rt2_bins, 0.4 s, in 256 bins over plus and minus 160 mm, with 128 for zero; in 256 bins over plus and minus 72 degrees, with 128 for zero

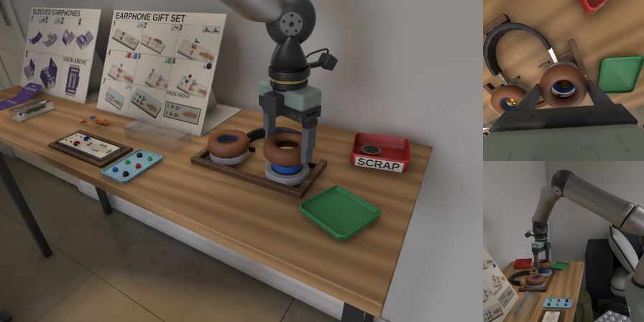R 523 -380 68, 0 0 -100, -37 -93 0, 89. Camera 29 -608 374, 70 48 -53, 53 -84 -6

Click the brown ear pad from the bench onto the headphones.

0 128 127 118 128 128 128 73
